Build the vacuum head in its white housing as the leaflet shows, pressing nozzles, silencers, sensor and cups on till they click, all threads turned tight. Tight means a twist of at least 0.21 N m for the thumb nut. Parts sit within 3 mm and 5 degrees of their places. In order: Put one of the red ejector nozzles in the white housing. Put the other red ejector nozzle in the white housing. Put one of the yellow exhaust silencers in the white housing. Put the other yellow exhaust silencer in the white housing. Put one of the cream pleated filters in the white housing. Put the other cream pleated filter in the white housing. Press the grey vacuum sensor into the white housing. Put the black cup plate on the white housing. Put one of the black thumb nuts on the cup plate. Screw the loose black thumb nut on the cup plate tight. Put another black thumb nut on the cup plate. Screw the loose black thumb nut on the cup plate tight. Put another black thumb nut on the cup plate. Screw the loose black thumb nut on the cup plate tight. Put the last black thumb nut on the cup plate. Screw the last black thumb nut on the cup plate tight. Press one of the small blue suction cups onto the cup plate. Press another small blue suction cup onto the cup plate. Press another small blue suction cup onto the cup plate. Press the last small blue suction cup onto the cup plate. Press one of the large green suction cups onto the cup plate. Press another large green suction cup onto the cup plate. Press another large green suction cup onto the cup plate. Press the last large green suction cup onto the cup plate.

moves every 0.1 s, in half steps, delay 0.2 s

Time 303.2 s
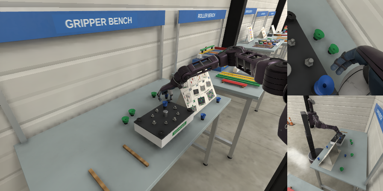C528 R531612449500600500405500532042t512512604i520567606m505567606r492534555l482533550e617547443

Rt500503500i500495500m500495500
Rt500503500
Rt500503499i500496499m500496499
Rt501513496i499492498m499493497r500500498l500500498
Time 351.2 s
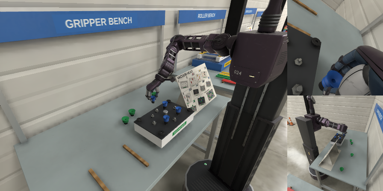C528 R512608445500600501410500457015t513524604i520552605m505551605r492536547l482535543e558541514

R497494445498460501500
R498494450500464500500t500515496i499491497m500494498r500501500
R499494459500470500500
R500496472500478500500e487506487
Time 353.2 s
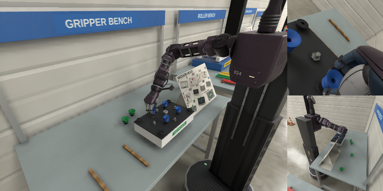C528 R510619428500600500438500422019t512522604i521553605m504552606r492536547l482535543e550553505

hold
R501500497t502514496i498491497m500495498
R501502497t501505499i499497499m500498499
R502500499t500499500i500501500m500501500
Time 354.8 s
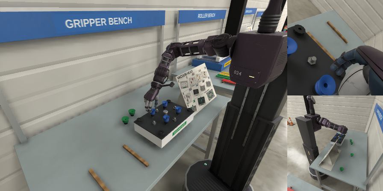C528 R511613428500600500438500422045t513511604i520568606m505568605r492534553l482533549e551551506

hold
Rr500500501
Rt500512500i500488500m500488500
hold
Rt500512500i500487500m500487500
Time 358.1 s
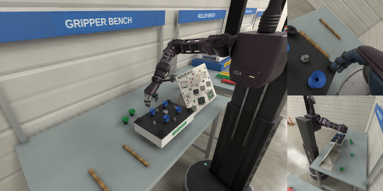C528 R511607434500600500429500430062t512503605i520577606m505577606r492534556l482533550e553546509

R504504572502540499500
R503506571502540499500
R503508571500540500500
R503508571500540500500
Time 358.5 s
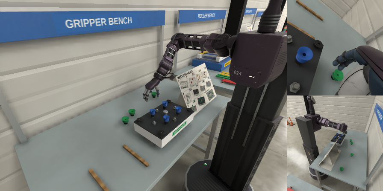C528 R511607449500600500412500452069t512498605i520580606m505580606r492534556l482533550e559538515

R504508572500540500500
R503508571500540500500
R503508571502540499500
R503508571502540499500
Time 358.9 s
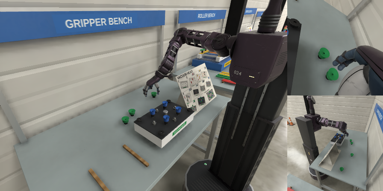C528 R512609465500600499402500480069t512498605i520580606m505580606r492534556l482533550e565530519

R503508571500540500500
R503508571500540500500
R505510570502540499500
R506508569502540499500
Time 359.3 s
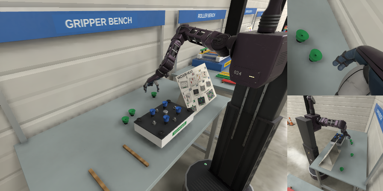C528 R512610480500600499400500508069t512498605i520580606m505580606r492534556l482533550e568525520

R505508567502540499500
R506510564500540500500
R506516564501540502500
R507522566503540501500
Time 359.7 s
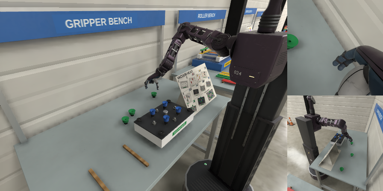C528 R513612494500600499407501537069t512498605i520580606m505580606r492534556l482533550e571523521

R509530562502540499500
R508536560500540500500
R510540559500540500500
R510542559502540499500
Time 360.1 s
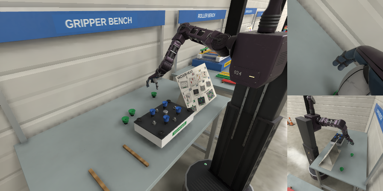C528 R515618508500600499422500562069t512498605i520580606m505580606r492534556l482533550e571523521

R511542561502540499500
R513544560502540499500
R512542558501540502500
R510542559501540502500
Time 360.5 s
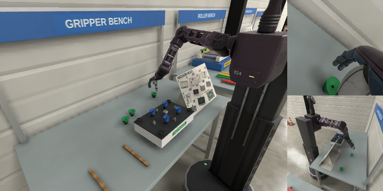C528 R517628523500600499445501584069t512498605i520580606m505580606r492534556l482533550e567530520

R510536552502534499500
R509530541502528499500
R507518526503518501500
R503506510501508502500
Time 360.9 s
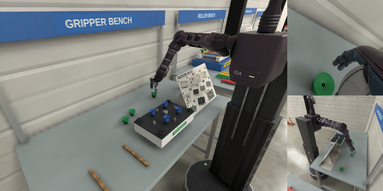C528 R519635533500600499466501594069t512498605i520580606m505580606r492534556l482533550e565535519

hold
R501498497
hold
R499506498t500504500i500496500m500495500
R499526498
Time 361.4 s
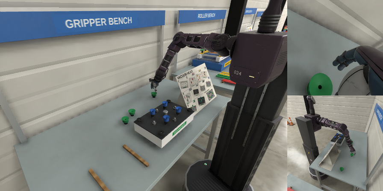C528 R519637536499600500472500596069t512498605i520580606m505580606r492534556l482533550e564537518

R501542497501500497500t500504500i500496500
R501546497t500504500i500496500m500495500
R501540497t500504500i500496500m500495500
R501526497t500504500i500496500m500495500
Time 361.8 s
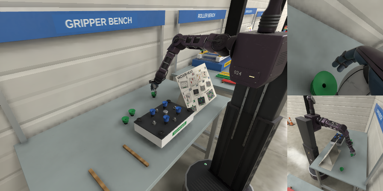C528 R519642536500600500471500596061t513502605i520577606m505576606r492534556l482533550e562541517

R501512497t500504500i500496500m500495500
R501504497t500504500i500496500m500495500
Rt500504500i500496500m500495500
Rt500504500i500496500m500495500
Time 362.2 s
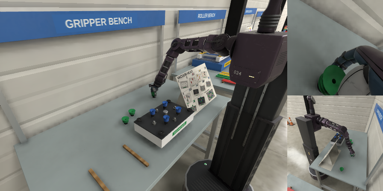C528 R519648536501600500472500596052t513506605i520572606m505570606r492534556l482533550e560546515

Rt500504500i500496500m500494500
Rt500504500i500495500m500494500
Rt500504500i500495500m500494500
Rt500499500i500494500m500499500
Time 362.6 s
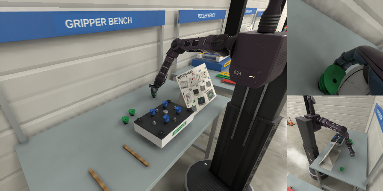C528 R519648535501600500472500596040t513512605i520566606m505563606r492534556l482533550e560546515

Rt500499500i500494500
Ri500494500m500500499
Rt500506499i500498499m500496498
Rt501514498i500496499m500493498r500500498l500500499
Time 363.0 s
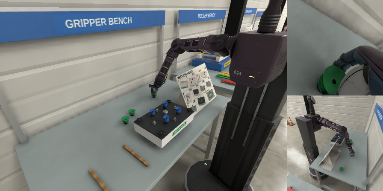C528 R519648535501600500472500596038t513511605i520560606m505561606r492534556l482533550e560546515

R500480493500498500500t501521496i499493498m500490497l500500498
R499454487500494500500i499492498r500500497
R495432468500484500500i499490498m499490497l501500498
R491424447500472500500t501516497r500500498l501500498
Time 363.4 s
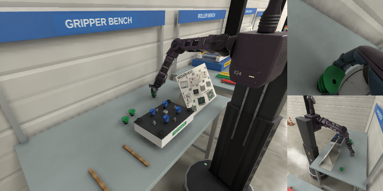C528 R519647535501600500471500596033t513514604i520560605m506559605r492534554l482533549e560545515

R488426433500462500500t501517497m499490497r500500498
R487432428500460500500r500500498l500500498e525460515
R486438427498460501500r500500498l500500498
R486442427498460501500r500500498
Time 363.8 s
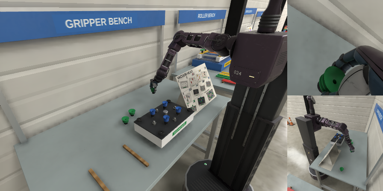C528 R517633526501600501455500589029t513516604i520558605m505557605r492534552l483533547e565534519

R486444427500460500500
R487446424500462500500r500500498l500501499
R490452422500462500500
R493462418499460498500
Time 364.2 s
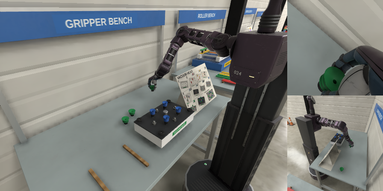C528 R514620511500600501431500573027t513517604i520557605m505557605r492534550l482533545e569527521

R496472416499460498500
R498480415498460501500r499501499l500501499
R498486412498460501500
R501488413500462500500
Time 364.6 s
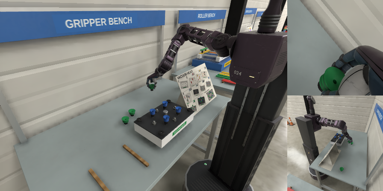C528 R513612495501600501414500551027t513518604i520557605m505557605r492534548l482534544e570526521

R500488411500462500500
R500488411498460501500
R499488414500460500500r500501499
R499488414500462500500
